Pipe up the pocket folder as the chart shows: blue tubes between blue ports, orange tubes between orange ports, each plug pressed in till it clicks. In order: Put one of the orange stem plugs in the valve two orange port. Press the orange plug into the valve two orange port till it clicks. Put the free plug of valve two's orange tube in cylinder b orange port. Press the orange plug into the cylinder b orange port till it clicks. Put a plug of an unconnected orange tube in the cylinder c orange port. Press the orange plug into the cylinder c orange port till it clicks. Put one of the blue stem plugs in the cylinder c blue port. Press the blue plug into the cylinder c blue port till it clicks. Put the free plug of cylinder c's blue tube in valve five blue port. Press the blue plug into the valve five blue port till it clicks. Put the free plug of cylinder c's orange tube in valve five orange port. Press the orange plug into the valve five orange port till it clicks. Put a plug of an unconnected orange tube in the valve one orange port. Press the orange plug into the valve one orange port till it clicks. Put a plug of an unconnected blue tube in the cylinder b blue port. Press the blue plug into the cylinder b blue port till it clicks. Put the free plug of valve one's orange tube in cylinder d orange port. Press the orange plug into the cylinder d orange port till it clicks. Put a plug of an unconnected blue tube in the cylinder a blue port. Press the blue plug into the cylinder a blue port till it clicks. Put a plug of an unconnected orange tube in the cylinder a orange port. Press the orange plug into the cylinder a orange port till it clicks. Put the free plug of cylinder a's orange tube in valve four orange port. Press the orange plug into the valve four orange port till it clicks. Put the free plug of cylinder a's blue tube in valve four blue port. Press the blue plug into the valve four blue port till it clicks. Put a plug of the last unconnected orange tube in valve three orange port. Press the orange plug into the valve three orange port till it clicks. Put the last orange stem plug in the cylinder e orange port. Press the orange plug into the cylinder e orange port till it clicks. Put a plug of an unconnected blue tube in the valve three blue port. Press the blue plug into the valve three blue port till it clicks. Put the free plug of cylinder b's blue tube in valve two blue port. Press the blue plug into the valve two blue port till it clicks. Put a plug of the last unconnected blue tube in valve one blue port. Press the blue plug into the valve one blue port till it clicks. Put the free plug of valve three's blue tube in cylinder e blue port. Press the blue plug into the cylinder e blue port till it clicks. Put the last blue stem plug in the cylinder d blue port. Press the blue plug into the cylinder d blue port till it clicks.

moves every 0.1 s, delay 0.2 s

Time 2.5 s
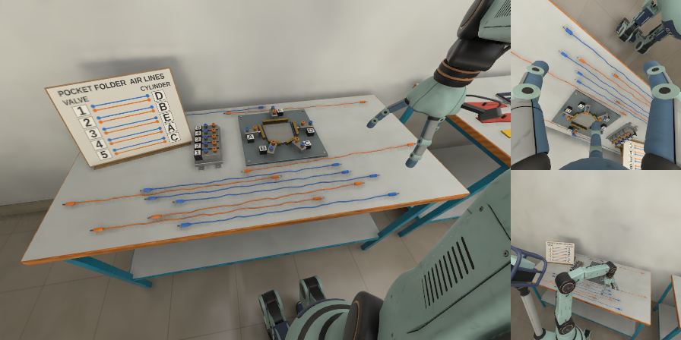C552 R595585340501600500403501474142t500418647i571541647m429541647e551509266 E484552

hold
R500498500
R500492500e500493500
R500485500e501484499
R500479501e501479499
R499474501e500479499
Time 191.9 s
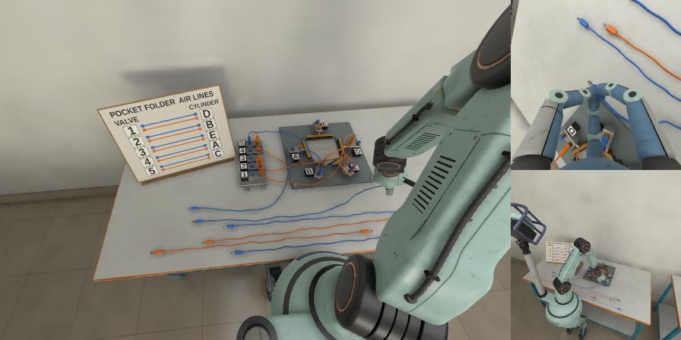C560 R621659325550586504415550484002t500494642i510502644m490502644e573523296 E495560

R472484510496497514500
R468484511495497516500m517495490
R461484513493496520500
R453483517492495524500
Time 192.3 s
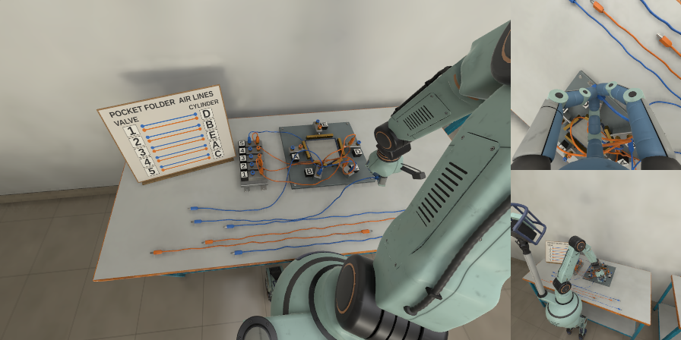C560 R608651330532595501408531478002t500494642i510502644m490502644e567517289 E495560

R448484521492495526500
R448486523492495526500i483496491
R449488526492495526500
R449491531492495526500
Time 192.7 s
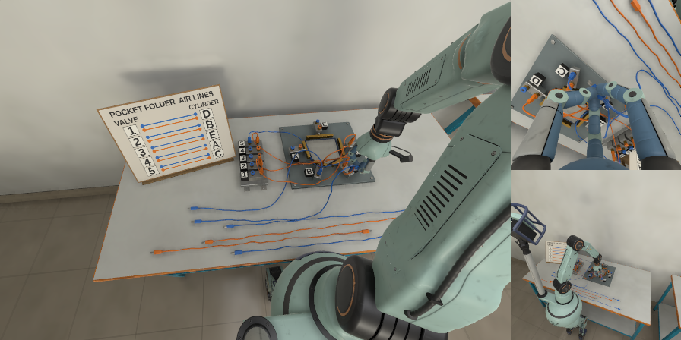C560 R588644337501600492405498470002t500494642i510502644m490502644e565516288 E495560

R452496535492495526500
R455500539492495524500
R458504543493496522500
R462509545494496520500
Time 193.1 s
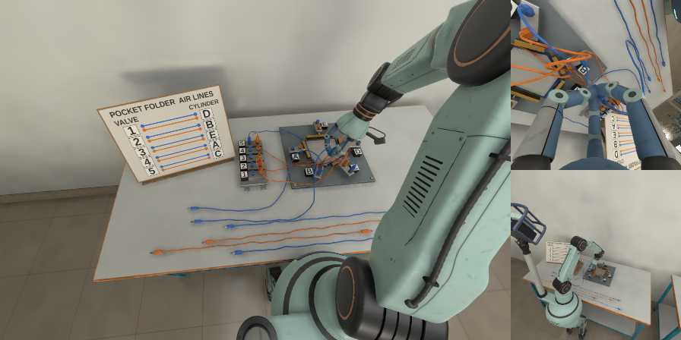C560 R566640350466592480415461465002t500495642i510503644m490502644e566525300 E495560

R468519546495497518500
R476528543495498515500
R487536532497499509500
R495541521499500504500
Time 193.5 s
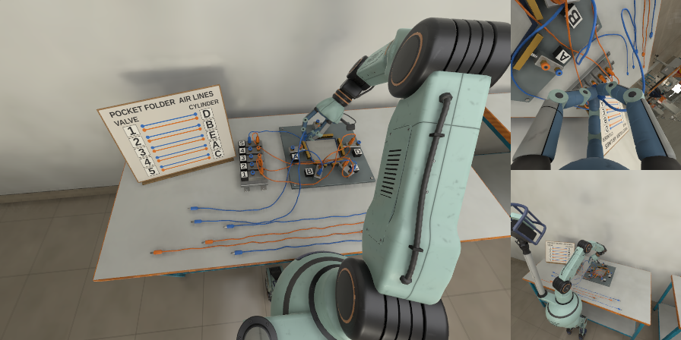C560 R549643370443577470432436465002t500495642i510503644m490502644e567545319 E495560

R499537510
R500529503
R500517500
hold
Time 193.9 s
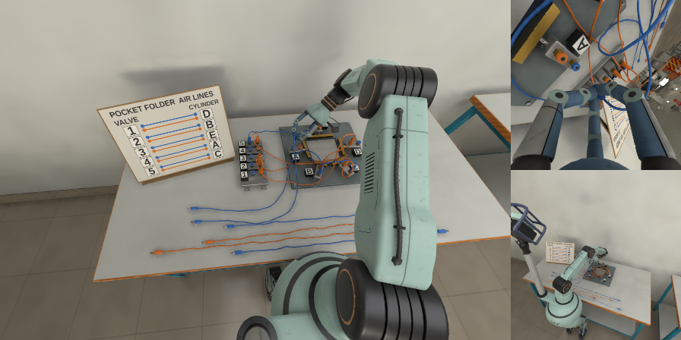C560 R546658380437571467438429465002t500495642i510503644m490502644e568566329 E495560

hold
R501500500
hold
hold
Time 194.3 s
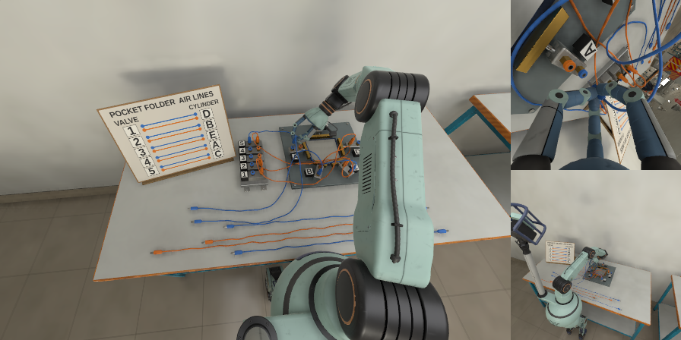C560 R545663380437571467438429466002t500495642i510503644m490502644e568569330 E495560

hold
hold
hold
hold
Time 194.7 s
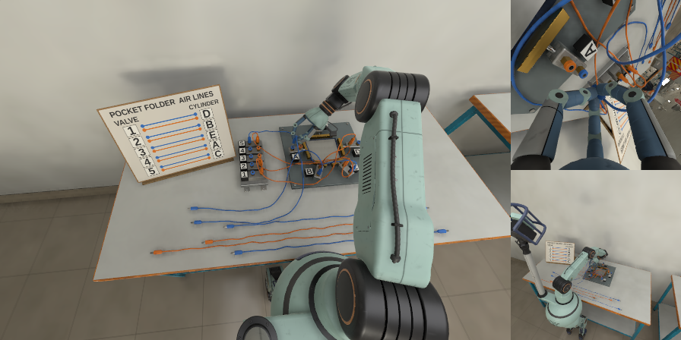C560 R546663380437571467438429466002t500495642i510503644m490502644e569569330 E495560

hold
hold
hold
R503505499
R505510499
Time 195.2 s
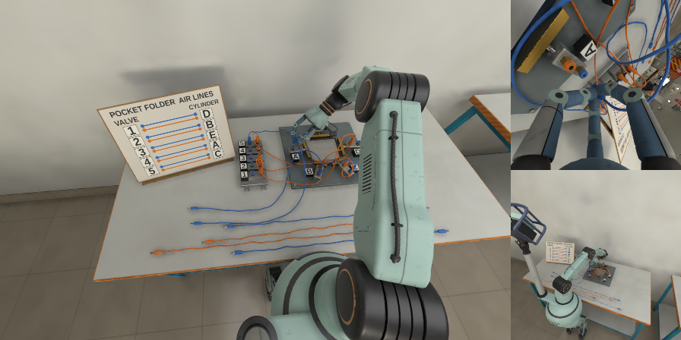C560 R546663380437571467438429466002t500495642i510503644m490502644e569569330 E495560

R503508500
R498505500
R496503500
R496503500
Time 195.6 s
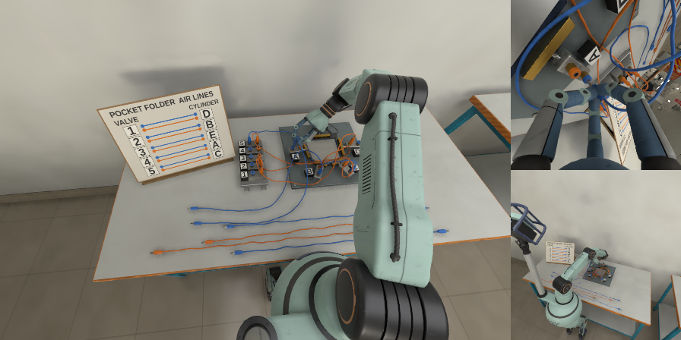C560 R547665380437571467438429466002t500495642i510503644m490502644e569571331 E495560

R499503500
R502502500
R502503500
R499504500
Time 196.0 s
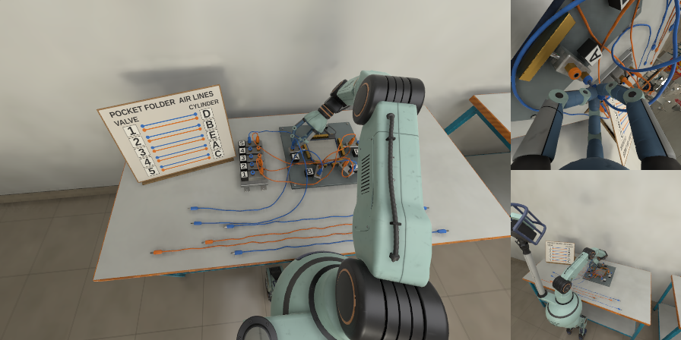C560 R546667380437571467438429466002t500495642i510503644m490502644e569572331 E495560

R499505500
R499506500
hold
hold
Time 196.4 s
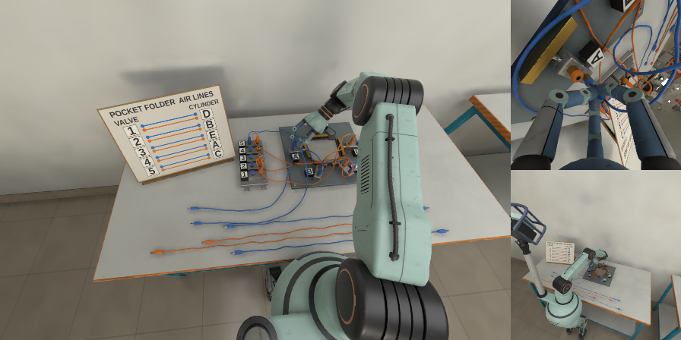C560 R546668380437571467438429466001t500495642i510503644m490503644e569573331 E495560

hold
R500504500t500512493i476490483m524490483
R500505500t500510494i479492486m521491486
R499503500501500498500t500503498i493497496m507497496
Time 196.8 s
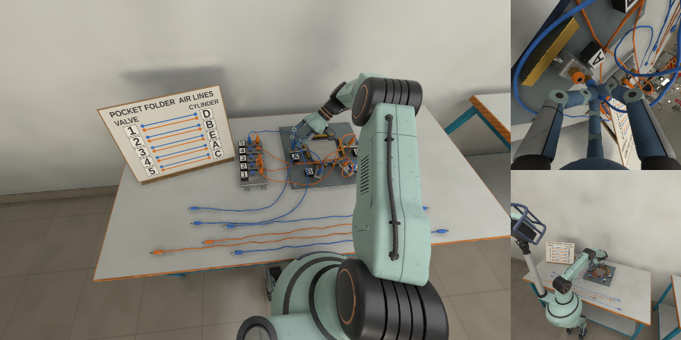C560 R546669380437571467438429466001t500495641i510503644m490503644e569573332 E495560

R499501500503500494500t500498500i501500500m499500500
R497496499508500485500t500496501i502501500m498501500
R495490497513500476500m498501500
R493485495516500470500t500498500i501501500
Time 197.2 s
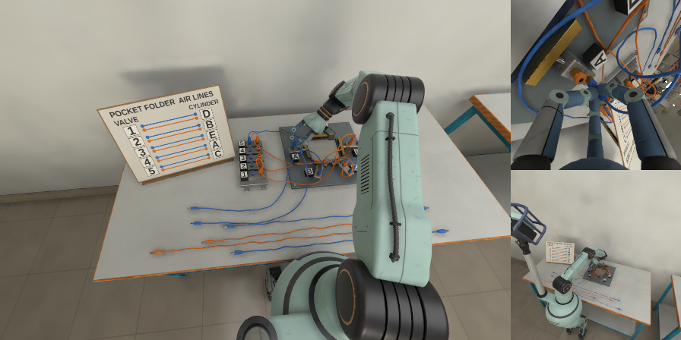C560 R546669380442576470434435464003t500495642i511504644m489504644e568571331 E495560

R493485494517500468500t500501500i499500500m501500500
R493487495516500470500i498500500
R493489496514500474500t500496504i498502502m498505502
R495494498508499485500t500496504
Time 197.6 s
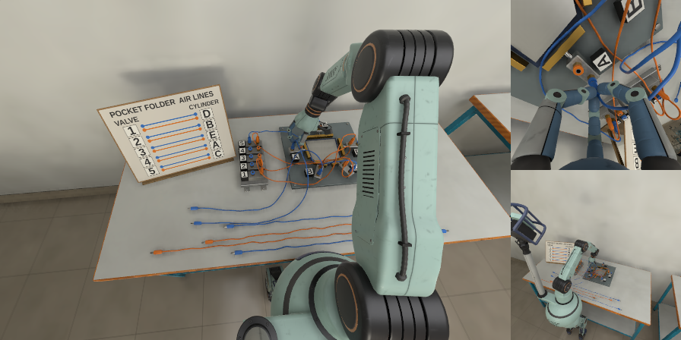C560 R545664379481598490414479454006t500493642i512504644m488504644e555547322 E495560

R498498500503499495500t500498504i498501502
Rt500502502i497499501m498502501
Rt500504500i496498500
Rt500505500i495497500
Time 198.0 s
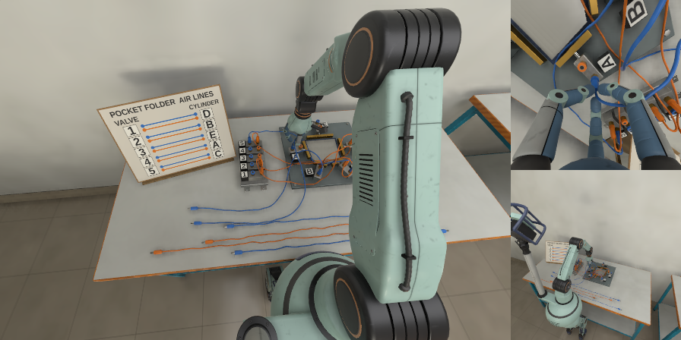C560 R544662378500600500412500452010t500490646i511506647m486508646e547539316 E495560

Rt500505500i495497500
Rt500505500i495497500
Rt500507499i494496499
Rt500507496i492495495m505497497
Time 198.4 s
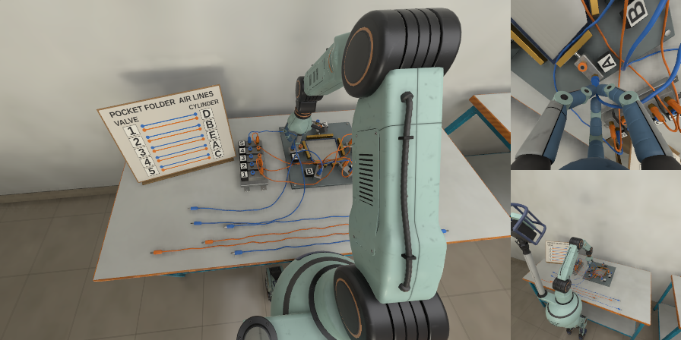C560 R544662379500600500412500452006t500493648i507505648m485509647e547539316 E495560

Rt500518490i479487485m518489490
Rt500527482i468481473m529483480
Rt500529480i467479469m527484479
R500504500t500528480
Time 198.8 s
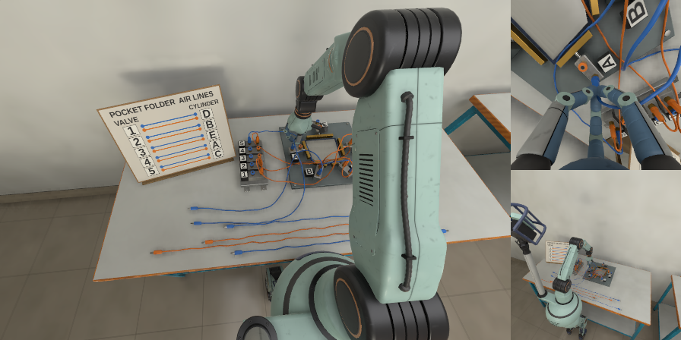C560 R544662379500600500412500452000t500495648i505504647m491506644e547539316 E495560

R500509500
R500511500
R500513500
hold
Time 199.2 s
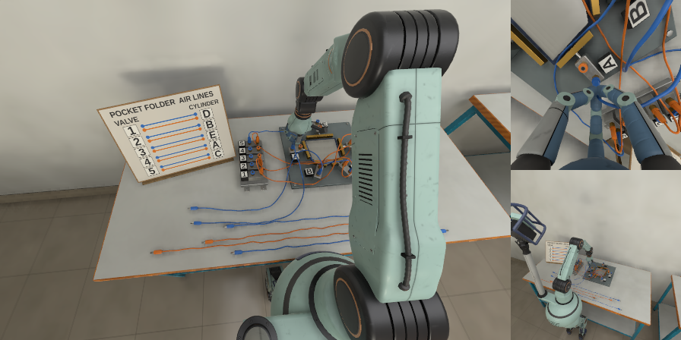C560 R544663379500600500412500452000t500496647i505504648m492505643e547539317 E495560

hold
R499503500t500523483i470482473m522487483
R499497500t500507493i487491488m509494494
R499493499t500487498i507503497m493504501
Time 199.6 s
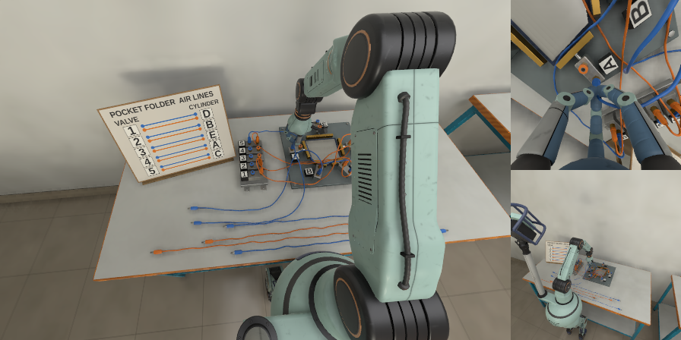C560 R544664379500600500412500452000t500496647i506504648m492505643e547540317 E495560

R499488499t500482499i515509499m487508503
R500478500t500480500i517511500m485510504
R501472500t500488501i515510501m490506503
R500469500t500496501i506503501
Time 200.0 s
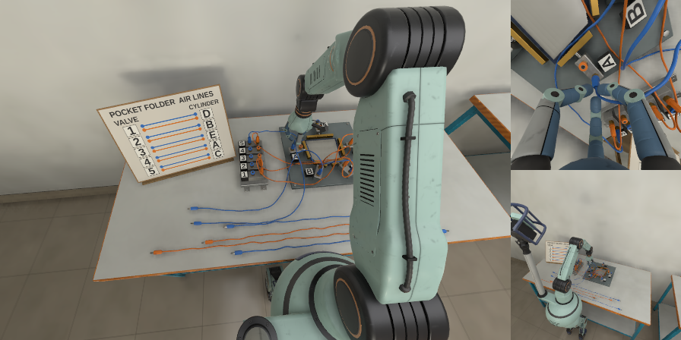C560 R544660379500600500412500452017t500483645i514507645m485509645e547538315 E495560

R501468499i500500501m500500501
R509473493500501499500
R519479486500501498500i498499500m501499500
R531487475501502496500
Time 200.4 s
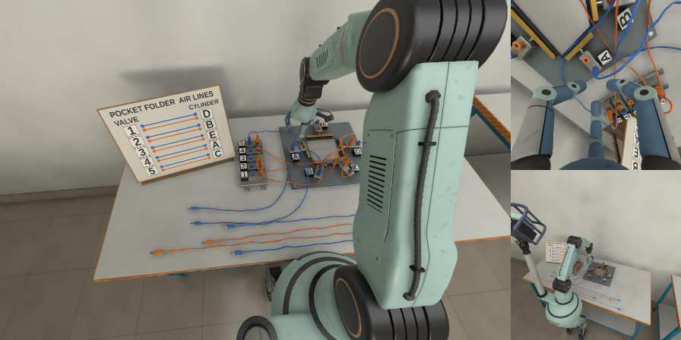C560 R545646378500600500412500452035t500475646i523513647m478513647e547531309 E495560

R540495467502503494500
R545501463502504491500
R547504461502505490500
R546507462503506489500
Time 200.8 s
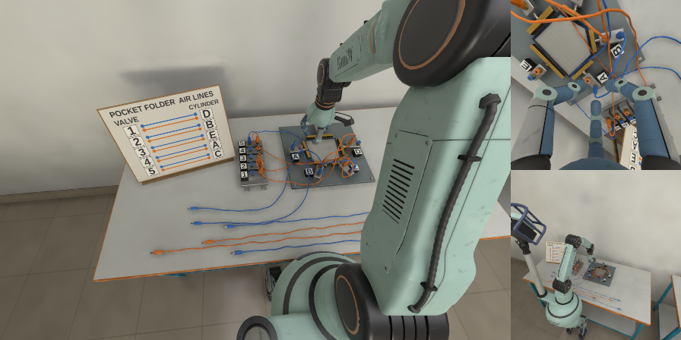C560 R559642366507600503411507456033t500475646i521512647m479512647e551523300 E495560

R546508462504506487500
R546510462504506486500
R546511462504507486500
R545512463504507486500
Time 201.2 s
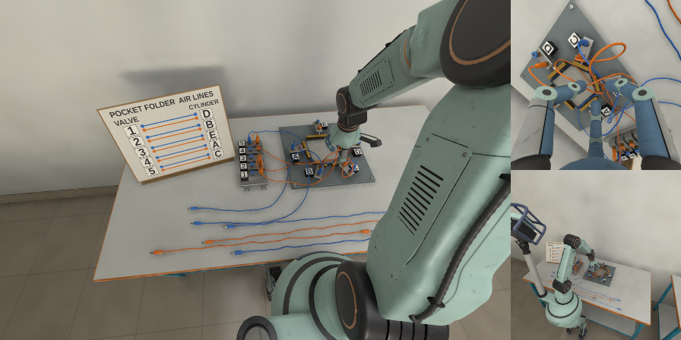C560 R580644349524597506410525464033t500476646i521512647m479512647e555517291 E495560

R545512463504507486500
R544513464504506486500
R543514465504506487500
R544517465504506487500
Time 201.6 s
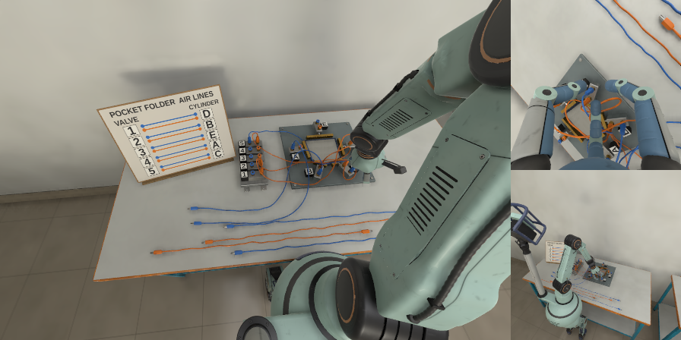C560 R600649332543590508414544475033t500476646i521512647m479512647e560515288 E495560

R545520465503506487500
R543523467503506488500
R541527468504505489500
R539531471504504490500
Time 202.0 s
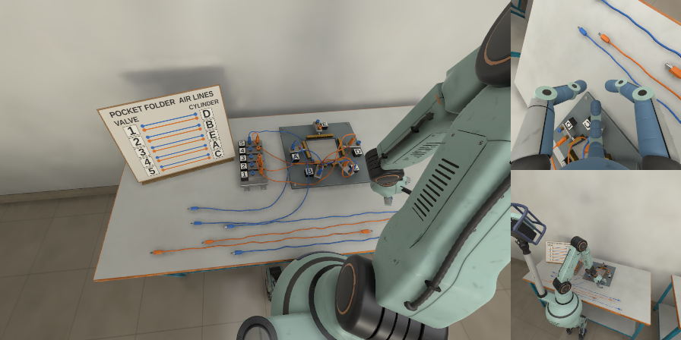C560 R619657316559580508421560485033t500476646i521512647m479512647e569520293 E495560

R536534476503504492500
R528534486
R519532493501501497500
R509520498500500498500
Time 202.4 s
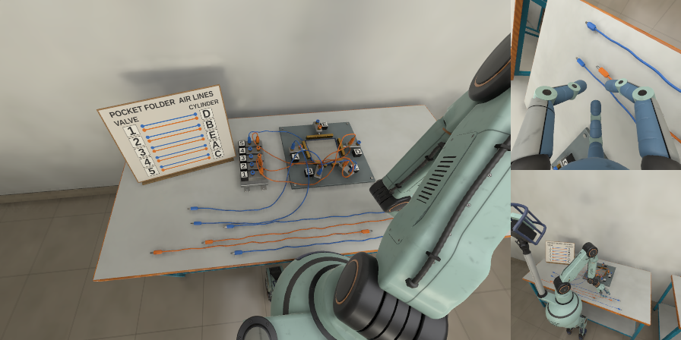C560 R635670303569572507428569492033t500476646i521512647m479512647e587536303 E495560

hold
R500500500
hold
R502501500
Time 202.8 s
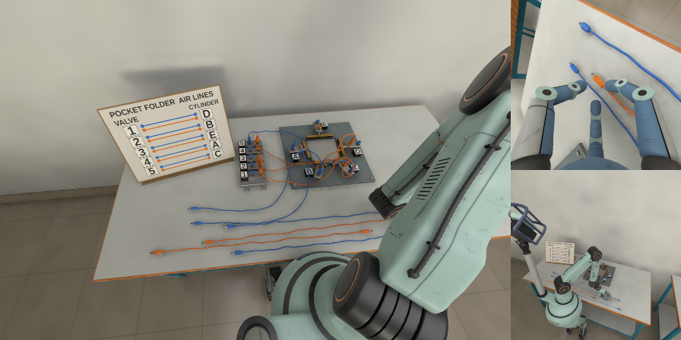C560 R639677302570571507430571492033t500476646i521512647m479512647e595546307 E495560

R507505500
R512510499
R514511500501499500500
R511511501t500506500i495497500m506497500
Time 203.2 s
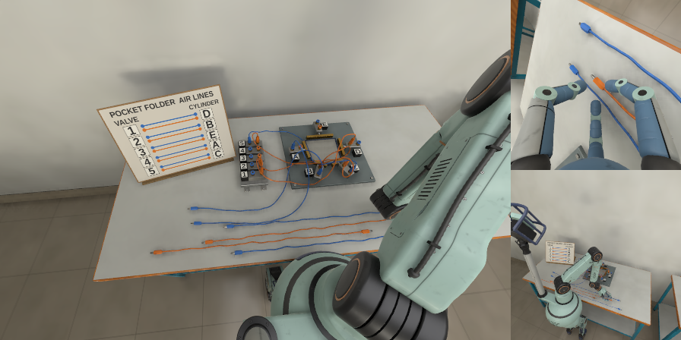C560 R641679302570571507430571492033t500476646i521512647m479512647e597547307 E495560

R507508501t500512500i489494500m511494500
R504506501t500512500
R502505500t500504498i494497497m506496497
R500504500t500503500i496498499m503498499
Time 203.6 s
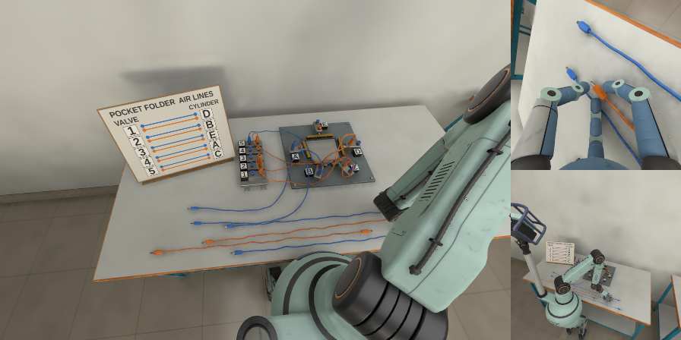C560 R645683302570571508430571492019t500483647i516509647m485509647e602551307 E495560

R500502500t500504498i493496496m507496496
Rt500511496i486493493m515493493
Rt500515492i480490487m521490487
Rt500511494i481491488
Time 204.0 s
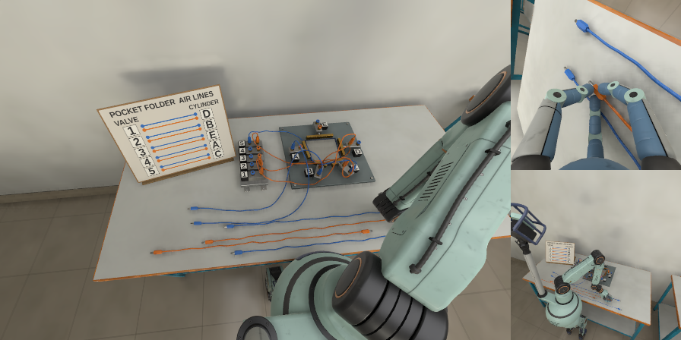C560 R645684303570571508430571492008t500489645i512505646m489504646e603553307 E495560

hold
Ri482493490m518493489
Rt500506496i483494490m517494490
hold
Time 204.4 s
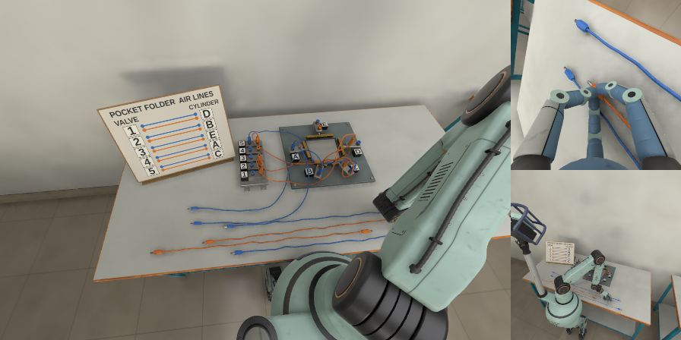C560 R645684303570571508430571492001t500495643i510502645m490502645e603553307 E495560

Rt500506497i484495491m516494491
Rt500505497
R499498501t500507496i483494490m517493489
R497487503499500501500i482494489m519493489
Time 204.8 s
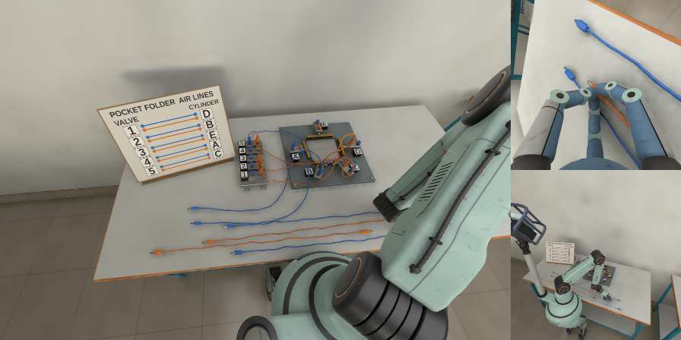C560 R645684303570571508430571492001t500494643i510502645m490502645e603553307 E495560

R493475506499499502500t500508495m519493488
R483465511498499506500
R474460515497499511500
R468460518496498514500i481493489
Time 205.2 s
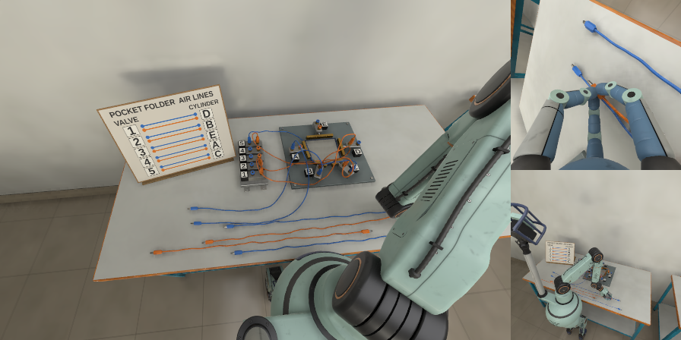C560 R643677304568573508428569491001t500495643i510502645m490502645e599547305 E495560

R464463519495498516500
R468472518495498516500
R473479517496498514500
R478484514497498512500
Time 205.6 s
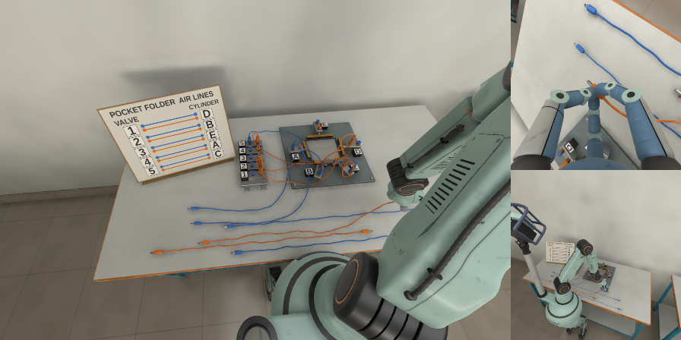C560 R629660312552585504416552485001t500495643i510502645m490502645e581525294 E495560

R481487512498498510500
R482488512498498510500
R480488512497498511500i481494488
R477487514496498513500
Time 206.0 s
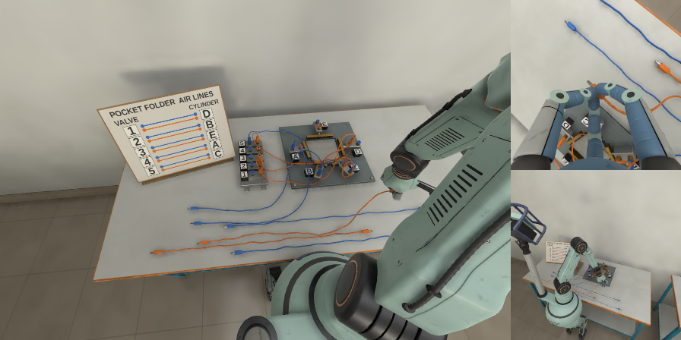C560 R619653318537593502409537481001t500495643i510502645m490502645e573517287 E495560

R472486516495498516500
R464484522494497520500
R457482527493496524500
R454483531493496526500
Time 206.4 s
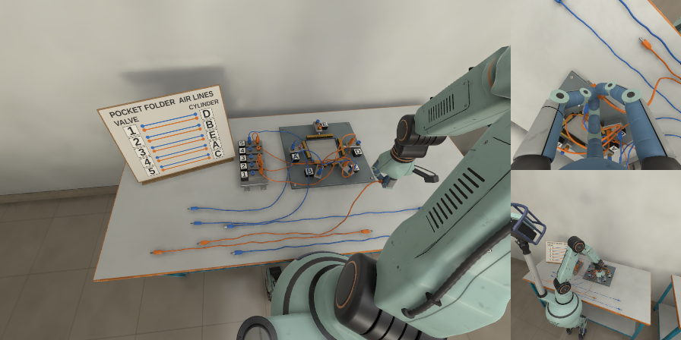C560 R608647325517598497404516477001t500495643i510502645m490502645e570515284 E495560

R453483534493496527500
R456487536493496527500
R457491539493496526500
R461496543493496525500
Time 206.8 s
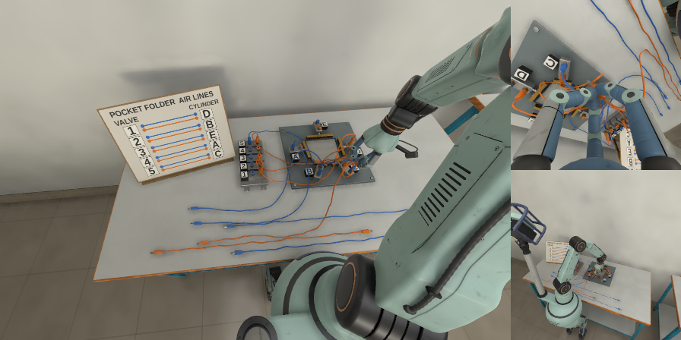C560 R587640339481597488407478471001t500495643i510502645m490502645e570518289 E495560

R464500548493497524500
R468506550493497522500
R471513549494497519500
R473523546495498517500
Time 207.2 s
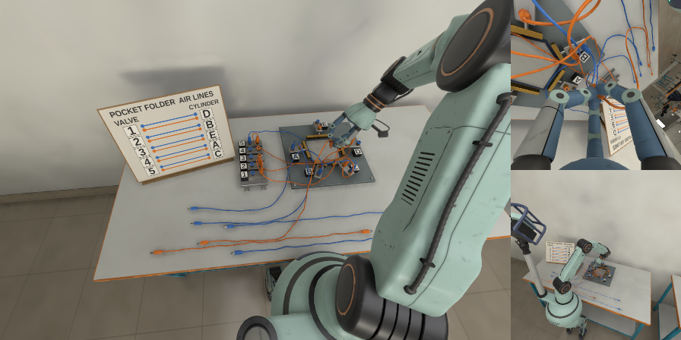C560 R570638359449583477423444470001t500495643i510502645m490502645e574532306 E495560

R475532540496499514500
R481539528497500509500
R486543517
R493538508
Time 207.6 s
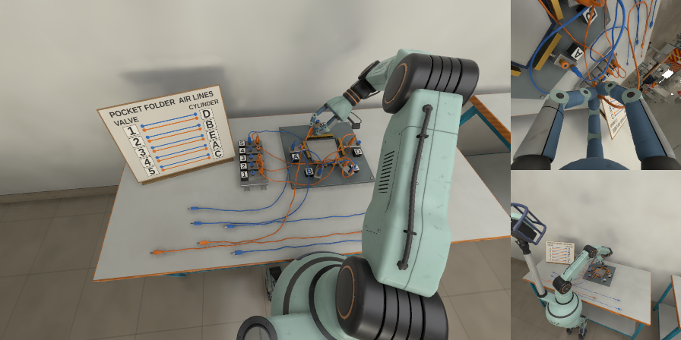C560 R558648378433568470438427471001t500495643i510502645m490502645e576558324 E495560

R498529502i481495488
R499517500
hold
hold
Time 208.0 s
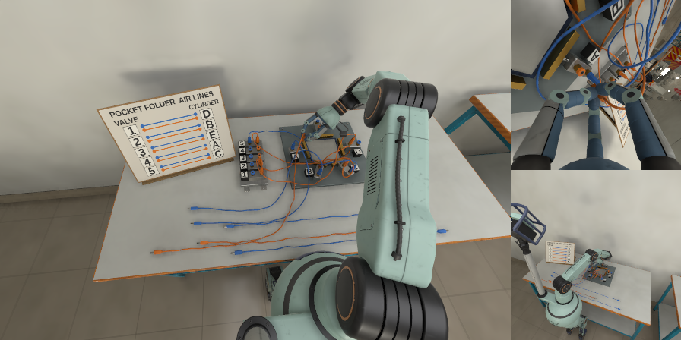C560 R555662381432566470440425472001t500495643i510502645m490502645e576574330 E495560

hold
hold
R504505498
R506509497501500500500
R503508498
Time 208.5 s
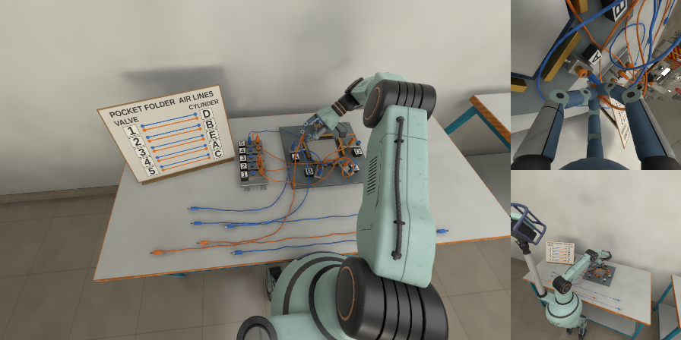C560 R555662382432566470440425472001t500495643i510502645m490502645e576574330 E495560

R498504500
R496503500500500499500
R496503500
R498502501
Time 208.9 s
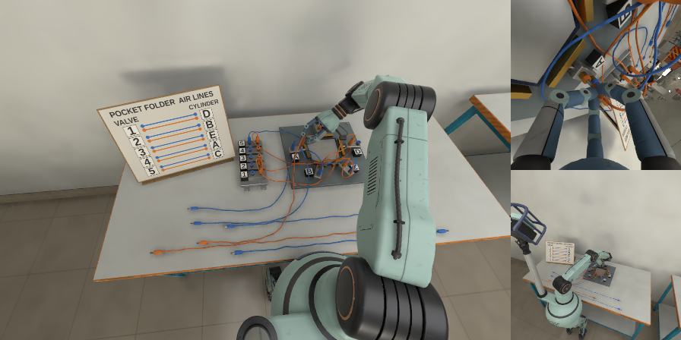C560 R556666381432567470440425472001t500495643i510502645m490502645e576576330 E495560

R501501502
R503500500
R502500498
R500500498t500507496
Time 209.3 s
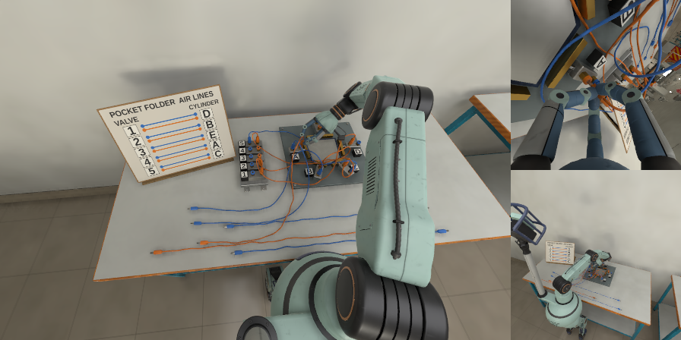C560 R555666381432567470439426472001t500495643i510502645m490502645e576576330 E495560

R498501499
R499501500
R500501501
hold
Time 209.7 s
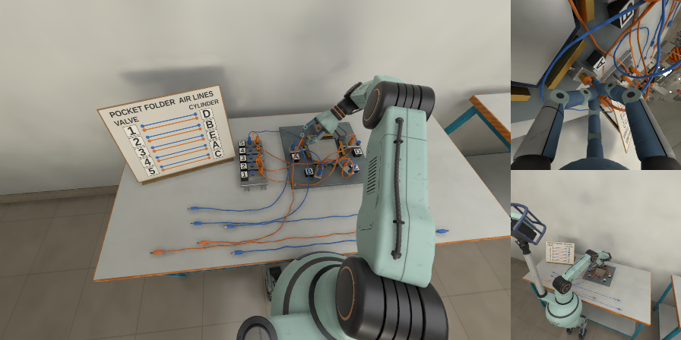C560 R555667381432567471439426472001t500495642i510502645m490502645e576575330 E495560

hold
hold
R500502500
R500504500
R500505500
